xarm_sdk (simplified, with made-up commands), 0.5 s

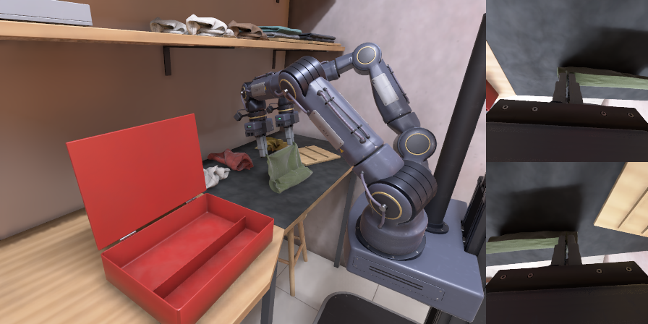R 493 -178 122, -26 3 -97, -11 -99 0, 3. L 514 14 124, -26 3 -97, -11 -99 0, 3. Base. Camera 57 845 471, 51 -77 -38, -83 -56 2
right.set_servo_cartesian([493.4, -177.9, 121.9, 180.0, 15.1, -6.5])
right.set_gripper_position(23)
left.set_servo_cartesian([513.5, 14.1, 123.8, -179.9, 14.9, -6.5])
left.set_gripper_position(22)
base.move(0.0, 0.0, 0.0)

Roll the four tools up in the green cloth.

right.set_servo_cartesian([494.8, -178.0, 126.7, 180.0, 15.1, -6.5])
right.set_gripper_position(45)
left.set_servo_cartesian([515.2, 14.7, 128.0, -179.9, 15.0, -6.5])
left.set_gripper_position(43)
base.move(0.0, -0.2, 0.0)
